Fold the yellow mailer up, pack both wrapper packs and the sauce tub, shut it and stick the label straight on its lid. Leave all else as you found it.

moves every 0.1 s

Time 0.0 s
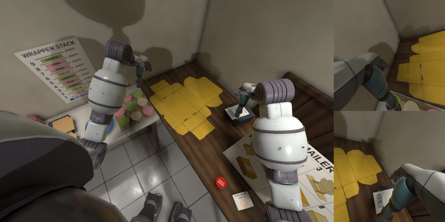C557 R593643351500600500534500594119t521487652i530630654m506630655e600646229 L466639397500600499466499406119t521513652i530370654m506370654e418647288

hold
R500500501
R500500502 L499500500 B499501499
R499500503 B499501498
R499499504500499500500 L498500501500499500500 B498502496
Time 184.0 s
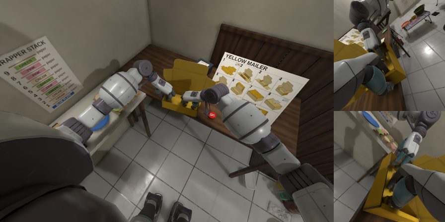C557 R535676374509597523413496549025t521536653i530580655m506581654e615627256 L498674386506599516405501530004t523453650i530430652m506428652e402633305

L503506503t499481493
L503508503
Rt501499500 L503509503
L503511503
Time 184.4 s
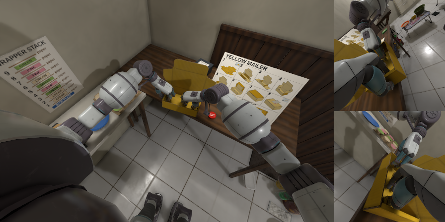C557 R535676374509597523413496549025t521536653i530581654m506581654e615627256 L498674386506598516405501530004t523453650i530430652m506428652e402633305

Rt501498500 L502511503
Lt502479492m500503499
hold
hold
L503510503e497497503
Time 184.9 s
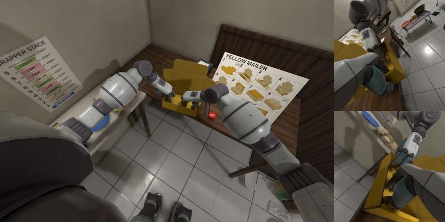C557 R535676374509597523413496549025t521535653i530580654m506581654e615627256 L498674387506598516405501530004t523453650i530430652m506428652e402633305

Le487488509
Le481479514
Ri502511502 Le479476516
Le481475516
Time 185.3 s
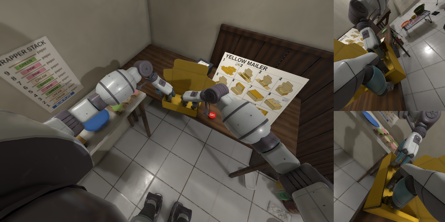C557 R535676374509597523413496549025t522535653i530581654m506581654e615627256 L498674387506598516405501530004t523453650i530430652m506428652e395625310

L502510502e482475516
Ri502511503 Le485475516
Rt500498501 Le490481512
hold
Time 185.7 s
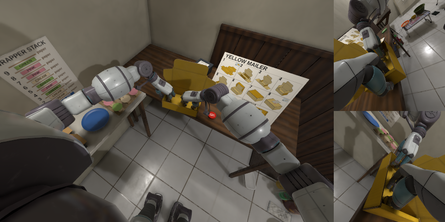C557 R535676374509597523413496550026t522534653i530581655m506581654e615627256 L498674387506598517405501530004t523453650i530430652m506428652e389615316

hold
Rt499499500
Rt499499500
Ri501511502
R501513500t499500500 Lt502481493i499509497m500503499
R501504500 L502507501t501485495i499507498m500502500
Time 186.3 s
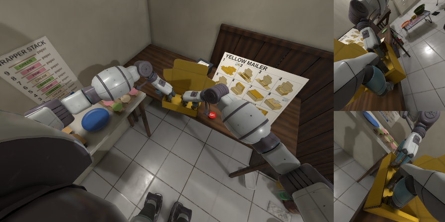C557 R535676374509597523413496550026t521535654i530581655m506581654e615627256 L498674387506598516405501530004t522453650i529430652m506428652e388615317

R500492500500500499500 L501505501t501487496i500506498m500501500
R500476500500500500500 L501503500t501488497i500505499
R500461499i500498500 L501501500t501490497i500504499m500501500
R503452494i499491498
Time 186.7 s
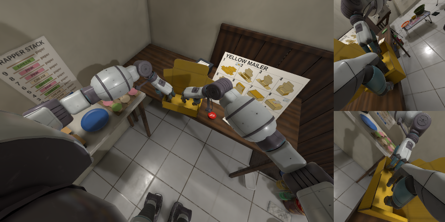C557 R535665372509597523413496550030t521535654i531589657m506581654e617625255 L498674385506598516405501530005t522453651i529428653m506426653e387614315

R506452487t501500500i499490498 L500502500t501491497i500507498m500504499
R517459479495502503500 L498502505500502500500t500495499i500504499m500503499
R527473472489505506500 L497502512500505500500
R537486470484507507500 L497503517500506501500t501494499
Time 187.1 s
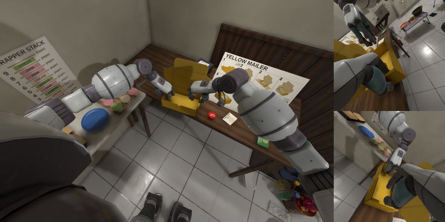C557 R543649363506599515416497553026t522535654i530581655m506581654e625619253 L497673389507598516406501534006t522454652i530429653m506427653e389614317

R542492471483508508500 L498503518500506501500
R547496473486509507500 L498503517500506501500t501492498i500505499
R550499475490509505500 L497503515500506500500t501490497i500506498m500503499
R553502478494510502500 L497503513499505500500t501489497i500507498m500504499
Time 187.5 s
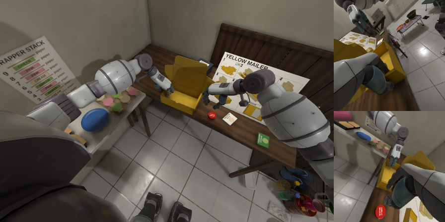C557 R561647352498600499423499563026t522535654i530581655m506581654e635614242 L496674395509598516409501542005t522453652i530429653m506426653e394613321

R555505483497510501500 L498503512499505500500t501489496
R556508488500510500500 L498503513500505501500t501493498i500505498
R556510492501509500500 L498503513500505501500t501494498m500503499
R556512496502509499500 L499503509
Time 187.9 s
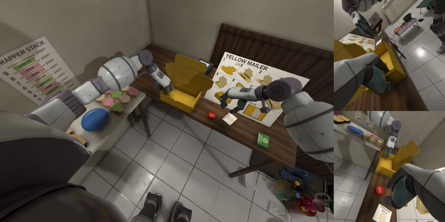C557 R584649347498600499432499573026t522535654i530581655m506581654e643609227 L496674401509599514412501548005t522454652i530428653m506427654e398612325

R553513500502509499500 Lt501493498
R535510501501506499500 Li500505499
R515505501 L499503500t501491498i500506499m500503499
R501503500500500499500 L499503500500500500500t501492498i500505499
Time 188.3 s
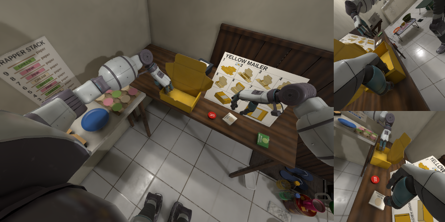C557 R596652348499600501437498578026t522535654i530581655m506581654e646606221 L496674401509599514412501548005t522453652i530429654m506427654e399612326

hold
Lt501491497i499506498m500504499
Lt501489496i499508497m500505498
hold
Lt501487496i500509497m501506498
R499501500
hold
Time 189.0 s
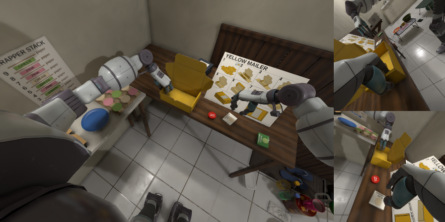C557 R596652348499600501437499578026t522535654i530581655m506581654e646606221 L496674401509599514412501548005t522453652i530429654m506427654e399612326

hold
hold
L500500500
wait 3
Rt500498500i500502500m500502501 L500501500t501492497i500506498m500504498
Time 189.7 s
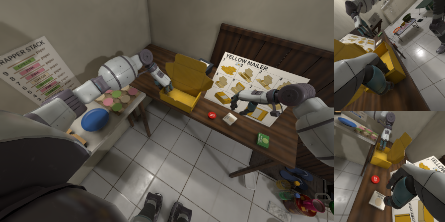C557 R596652348499600501437499578026t522535654i530581655m506581654e646606221 L496673401509599514412501548005t522453652i530429654m506427654e399612325

Rt500494500i500506500m500506501 Lt500498500i500501500m500501500
Rt500491500i500509500m500509500 Lt500501500i500499500m500499500
Rt500489500i500511500m500511500
Rt500489500i500511500m500511500 Li500499500m500499500
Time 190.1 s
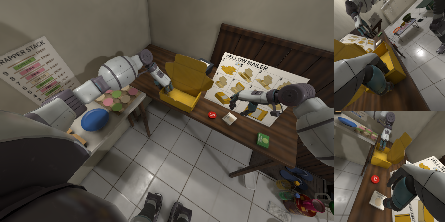C557 R596653348499600501437499578043t521526654i530590655m506590655e646606221 L496673401509599514412501548008t522455653i530428654m506426654e399612325

R500501500t500489500i500511500m500511500 Lt500501500i500499500m500499500
Rt500489500i500511500m500511500 Lt500504500i500496500m500496500
Rt500489500i500511500m500511500 Lt500510500i500492500m500492500
Rt500492500 Lt500513500i500489500m500490500
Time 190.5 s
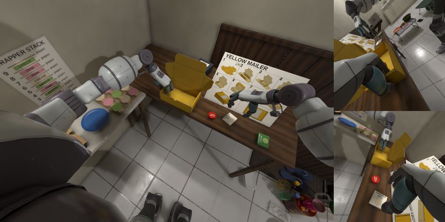C557 R596653348499600501437499578071t521513654i530604655m506604655e646606221 L496674401509599514412501548016t522459653i530424654m506422654e399612325

Lt500512500i500489500m500491500
hold
hold
hold
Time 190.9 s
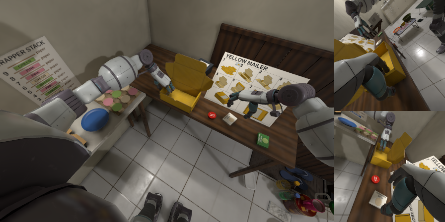C557 R596653348499600501437499578079t521508654i530608655m506608655e646606221 L496674401509599514412501548037t522471653i530413654m506413654e399612325

hold
L500498500499498500500
L499489499496493501500
L498480497494487501500
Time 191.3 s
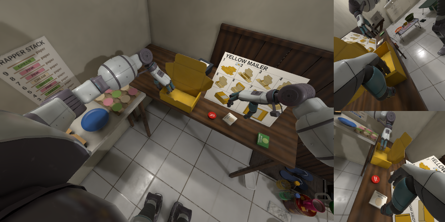C557 R595653347499600501437499578079t521508654i530608655m506608655e646606220 L496671401507599512410502543038t522471653i530413654m506413654e399612325

L497472496494483501500
L497471493495482501500
L496471493496482501500
L496474493495482500500
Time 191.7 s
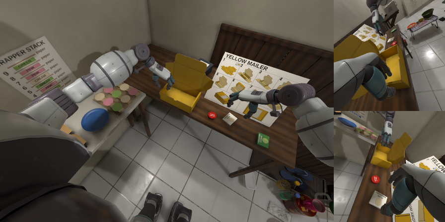C557 R596653348499600501437499578079t521508654i530608655m506608655e646606221 L494660398503600507402502519038t522471653i530413654m506413654e392609324

L494478496495482500500
L492480498495482499500
L488483501494482500500
L485484503494483499500
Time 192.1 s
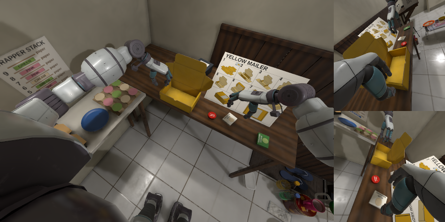C557 R596653348499600501437499578079t521508654i530608655m506608655e646606221 L490651397503600499400502493038t522471653i530413654m506413654e385606321

L481485506493483499500
L479487507493483499500
L476489510493483499500
L475491511493483499500
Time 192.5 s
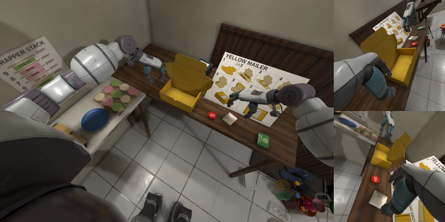C557 R596653348499600501437499578079t521508654i530608655m506608655e646606221 L482646400505599491405502469038t522471653i530413654m506413654e379603318

L472494513492483499500
L475496512493485499500
L484500507496491500500
hold
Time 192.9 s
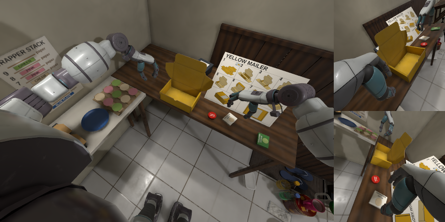C557 R596653348499600501437499578079t521508654i530608655m506608655e646606221 L474645404508598484412500453038t522471653i530413654m506413654e374600316

L500500500
hold
L500500500500500500500
L500500500
hold
R500499500 L500499499
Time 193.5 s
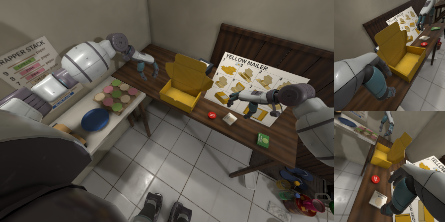C557 R596653348499600501437499578079t521508654i530608655m506608655e646606221 L474645404508598484412500453038t522471653i530413654m506413654e374600316

hold
hold
hold
R499524501500498500500
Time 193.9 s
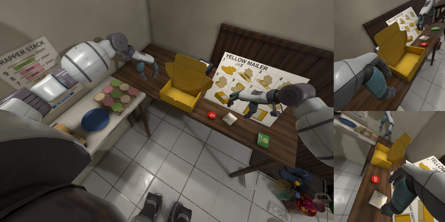C557 R596652348499600501437499578079t521508654i530608655m506608655e646606221 L474645403508598484412500453038t522471653i530413654m506413654e374600316

R498546503500497500500
R497556502500497500500
R499545502
R500534500
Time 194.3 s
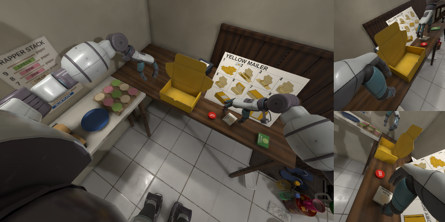C557 R595670348499600501434499575079t521508654i530608655m506608655e642613221 L474645403508598484412500453038t522471653i530413654m506413654e374600316

R500523499
R500511499
hold
hold
